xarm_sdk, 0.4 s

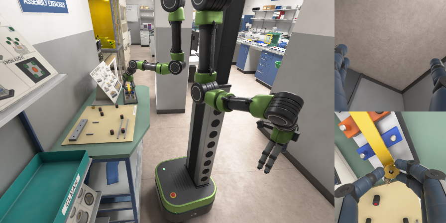R 374 -441 98, 0 0 -100, -91 42 0, 14, tips 0 -17 145, 12 15 146, -12 15 146. L -59 576 209, -4 6 -100, -95 -33 2, 126, tips 0 75 145, 12 -74 147, -12 -74 147. Base. Camera 447 871 649, -26 -82 -51, -96 29 2
right.set_servo_cartesian([374.0, -441.3, 98.1, 179.9, 0.1, -114.6])
right.set_gripper_position(98)
right.move_thumb(0.0, -16.7, 144.8)
right.move_index(11.5, 15.2, 146.3)
right.move_middle(-11.5, 14.6, 146.3)
left.set_servo_cartesian([-59.0, 576.3, 209.3, 178.7, 4.0, -71.1])
left.set_gripper_position(850)
left.move_thumb(0.0, 75.2, 145.4)
left.move_index(11.5, -74.1, 146.5)
left.move_middle(-11.5, -74.1, 146.5)
base.move(0.0, 0.0, 0.0)

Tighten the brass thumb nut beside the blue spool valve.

right.set_servo_cartesian([373.9, -441.5, 98.9, 180.1, 0.0, -116.5])
right.set_gripper_position(1)
right.move_thumb(0.0, 1.8, 136.9)
right.move_index(11.5, 2.8, 141.3)
right.move_middle(-11.5, 0.4, 140.2)
left.set_servo_cartesian([-59.3, 576.3, 209.3, 178.8, 4.0, -71.1])
base.move(0.0, -0.1, 0.0)
